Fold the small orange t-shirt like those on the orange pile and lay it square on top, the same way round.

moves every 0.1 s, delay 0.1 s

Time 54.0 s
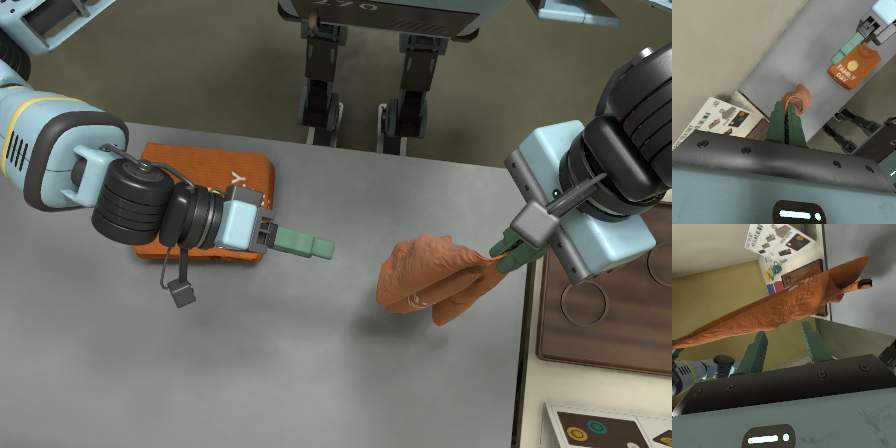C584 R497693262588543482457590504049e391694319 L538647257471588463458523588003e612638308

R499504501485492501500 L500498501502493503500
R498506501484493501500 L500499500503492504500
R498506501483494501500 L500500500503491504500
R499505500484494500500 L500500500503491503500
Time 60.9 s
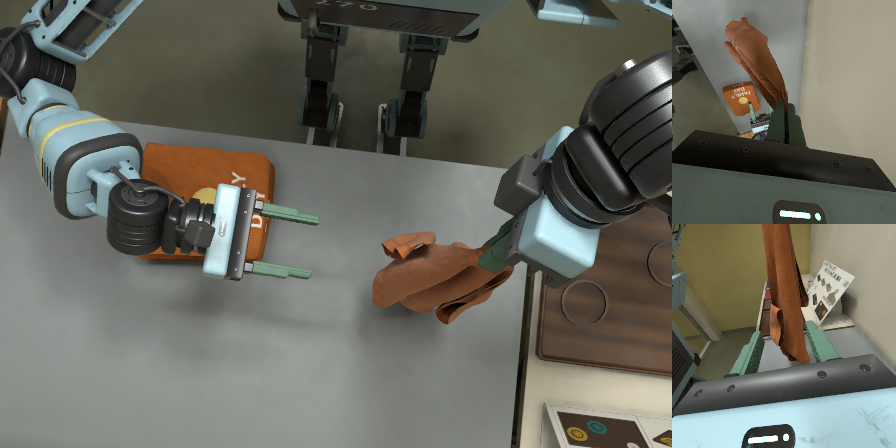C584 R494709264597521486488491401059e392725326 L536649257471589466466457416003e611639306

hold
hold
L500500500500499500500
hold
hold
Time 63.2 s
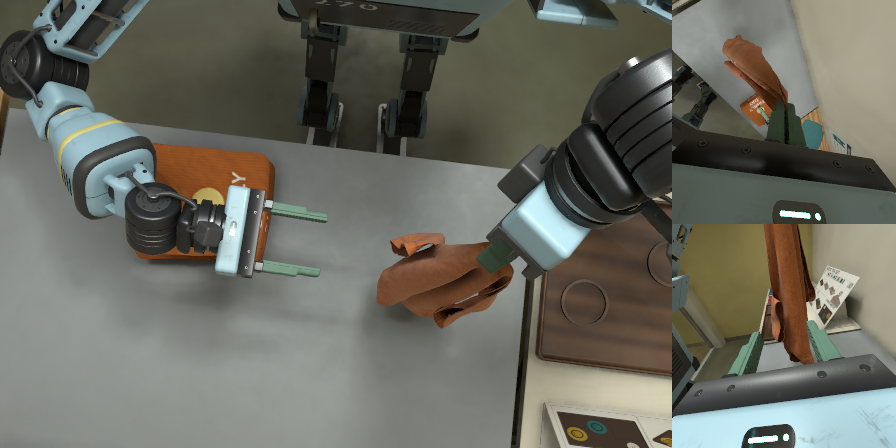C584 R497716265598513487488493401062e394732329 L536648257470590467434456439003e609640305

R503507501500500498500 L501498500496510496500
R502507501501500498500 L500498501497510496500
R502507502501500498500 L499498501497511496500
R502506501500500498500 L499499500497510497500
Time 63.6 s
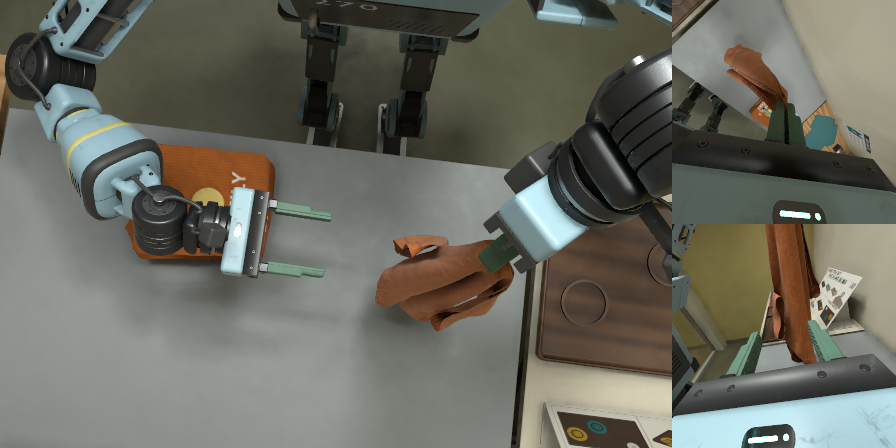C584 R498719266599510488489494401065e396735330 L536647257470590467423457452003e609640304

R503505501500499498500 L500499499497508497500
R502504500 L501499499498506498500
R501502500500500499500 L500499500499504498500
L500499501499502499500
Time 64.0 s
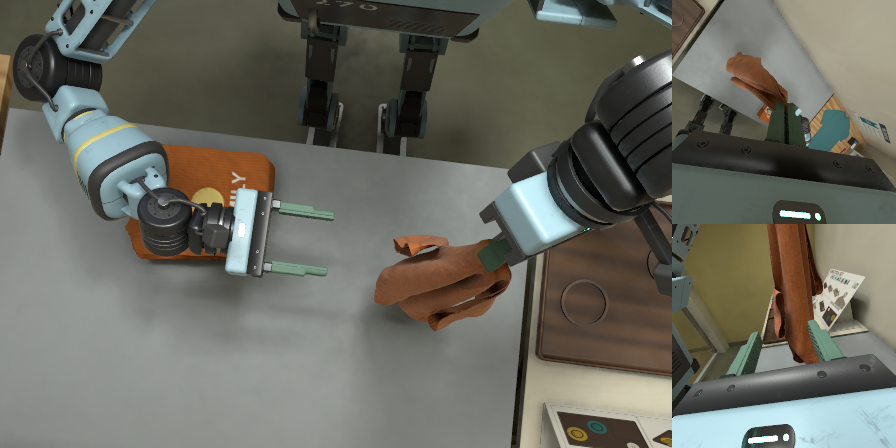C584 R499721266599507489489494401065e397738330 L536646257470590467416459464003e609641303

R500501501
hold
hold
hold
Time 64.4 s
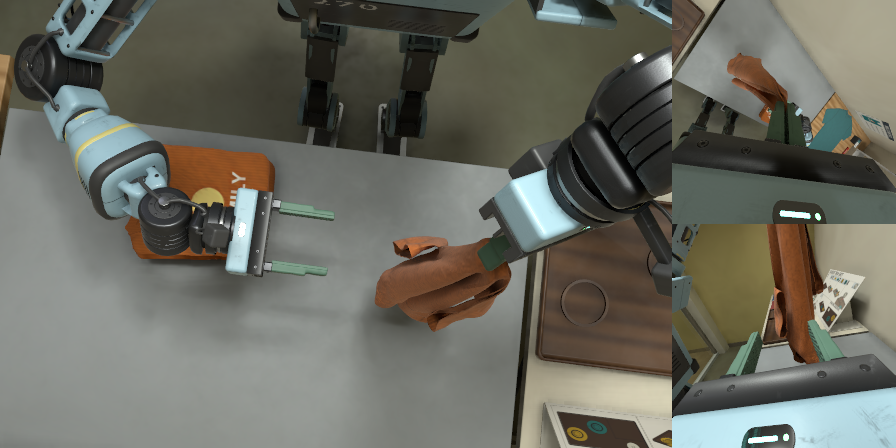C584 R499722266599507489489494401065e397738331 L536646257470590467415460466003e609641303

hold
L500500500
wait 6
R501500499 L500500500500502500500
L500500501500504500500
R501500498501501500500 L501500501500506500500
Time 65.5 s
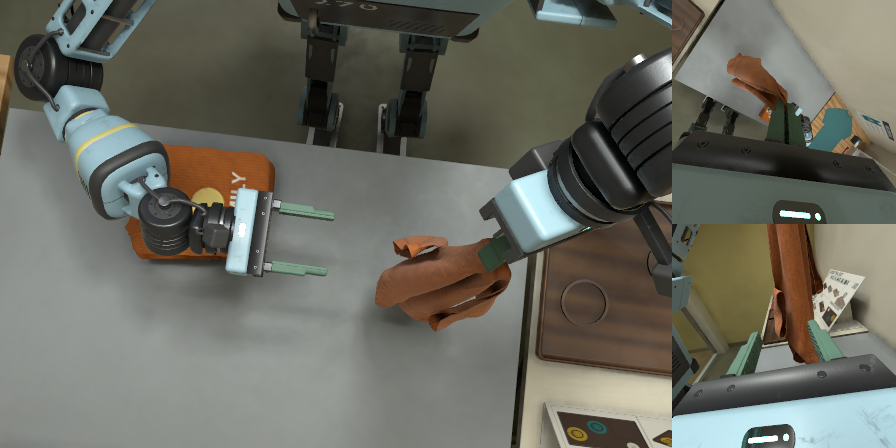C584 R499722266599507489489494401065e397738331 L536646257470590467415460467003e609641303

R501500497501501499497 L501500501500507500500
R501500497501501499500 L501500502500509500500
R501501497 L501500502500510500500
R501501496500502500500 L502499502500511500500
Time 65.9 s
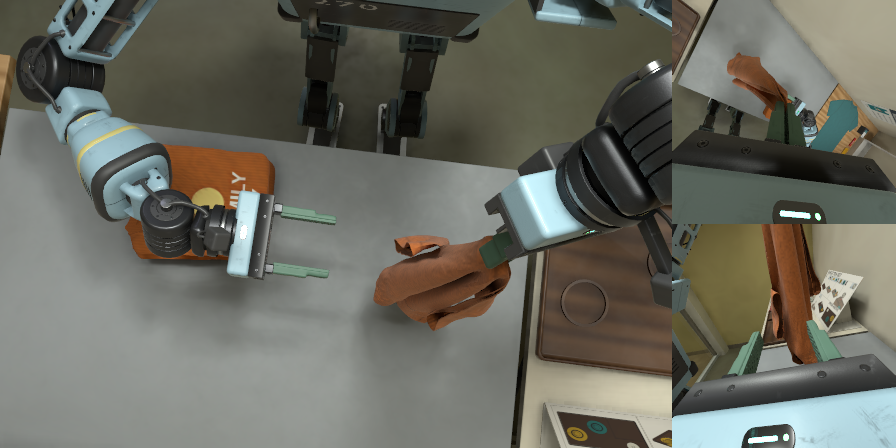C584 R500722265599506488488496401062e398739330 L536646258467590471412460476003e609642302

R502501496 L501500502500511500500
R502501496501501499500 L501500503500511500500
R501501496501501499500 L502500502500510500500
R501500496501502499497 L502500502500510500500
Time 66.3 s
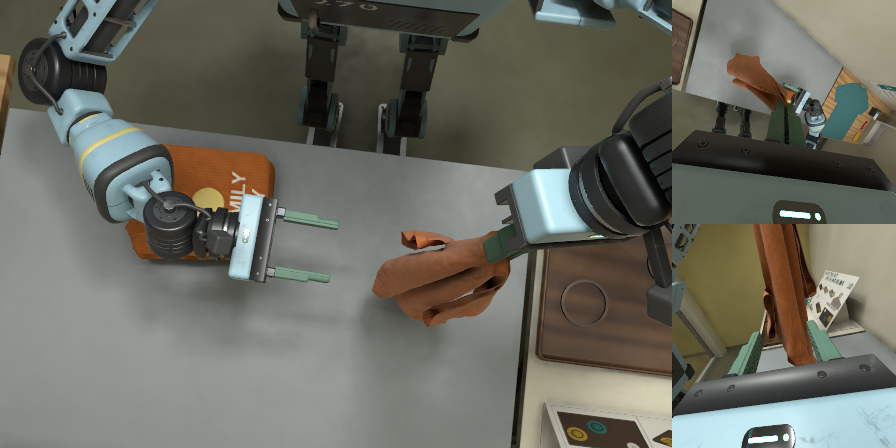C584 R500722263599505486486496401062e398739330 L537646259463590477409460491003e610644301

R502500496 L501499503500511500500
R502501496501501500500 L501499503500511500500
R501501496501501500500 L501500502500510500500
R501500496500502499500 L502500502500511500500
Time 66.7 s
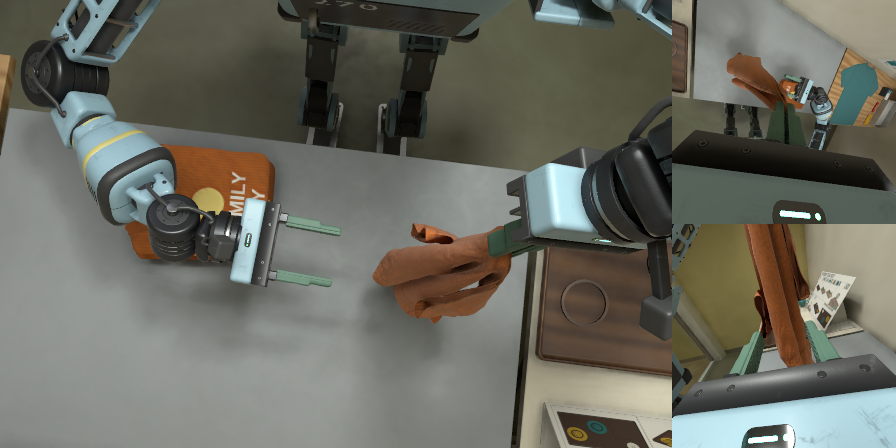C584 R501722261599505484484498401059e399739329 L537646260459590483409460505003e610646300

R501500496500502499500 L502500502499511500500
R502500496501501499497 L502500502500510501500
R502500496501501500500 L502500503500510501500
R501501497501501500500 L502500502500510500500
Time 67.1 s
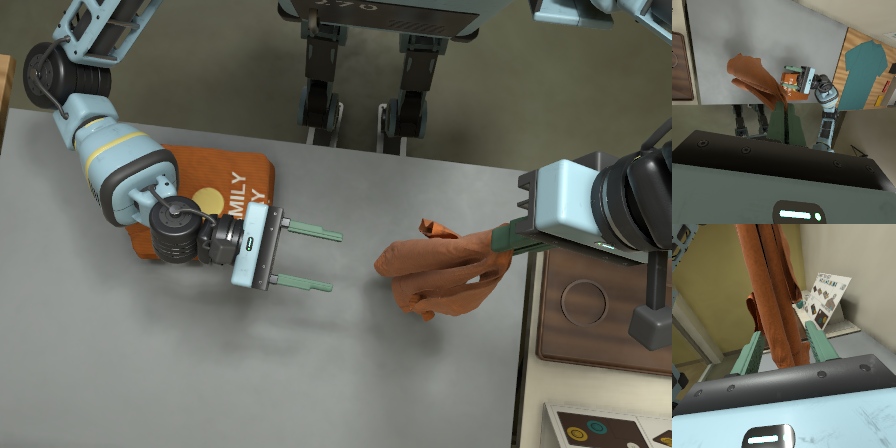C584 R502722260598504482482499402056e400740328 L538646261457590489411459520003e610648298

R500501497 L501500502500508500500e499499500
R501501498500501499500 L500500501500506500500
R501500499 L501499501500504500500
hold
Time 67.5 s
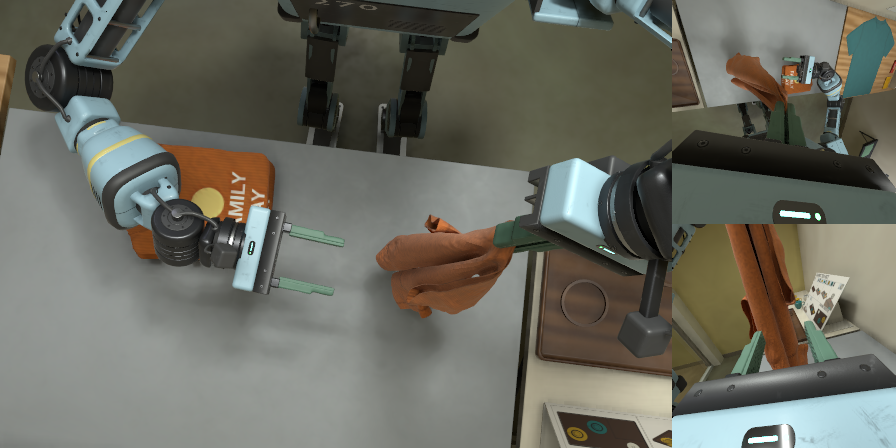C584 R502723258598503480480500402056e400740328 L539647262456590495414459530003e610648298

L500500500500501500500
hold
hold
hold
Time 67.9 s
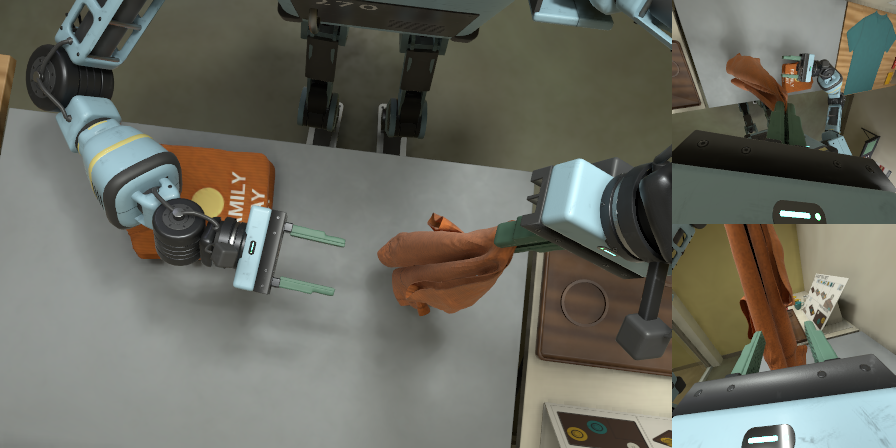C584 R502723258598503480480500402056e401740328 L539647262456590496415459532003e610648297

hold
hold
hold
hold
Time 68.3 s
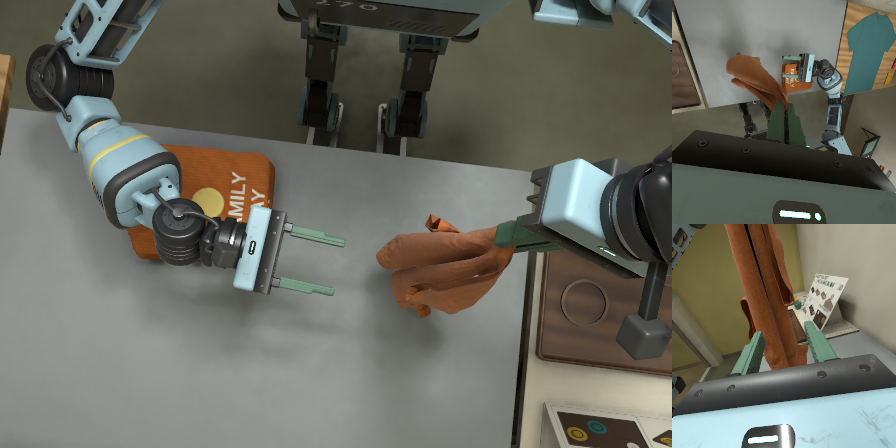C584 R502723258598503480480500402056e401740328 L539647262456590496414459532003e610648297

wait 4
R503499498500500499497
R507499496499500498500
R511499493498500497497
R515499492498500496492
